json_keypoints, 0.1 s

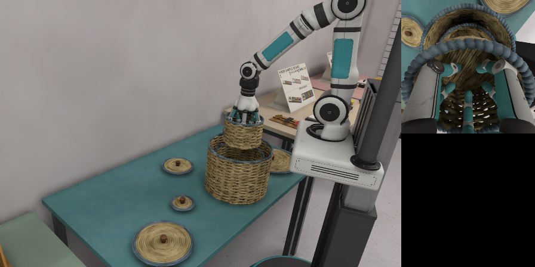R 385 -52 1067, 0 0 -100, -70 71 0, 56, tips 0 -35 147, 35 -10 146, 23 30 148, -20 28 146, -35 -10 147. Base. Camera 167 1210 1621, 28 -86 -43, -94 -34 7
{"arm": {"points": [385.0, -52.6, 1186.6, 411.4, -79.2, 1066.4, 358.0, -25.1, 1066.7], "thumb": [0.0, -35.5, 146.7], "index": [34.7, -9.7, 145.9], "middle": [22.7, 30.5, 147.7], "ring": [-19.9, 28.2, 145.8], "little": [-35.4, -10.3, 146.8]}, "base": [0.0, 0.0, 0.000]}

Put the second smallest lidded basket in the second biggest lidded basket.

{"arm": {"points": [385.2, -53.0, 1163.8, 416.4, -84.5, 1043.7, 353.6, -20.8, 1044.0], "thumb": [0.0, -38.7, 147.0], "index": [43.9, -12.3, 146.5], "middle": [29.2, 36.6, 148.1], "ring": [-26.0, 33.7, 146.4], "little": [-43.5, -12.7, 147.0]}}
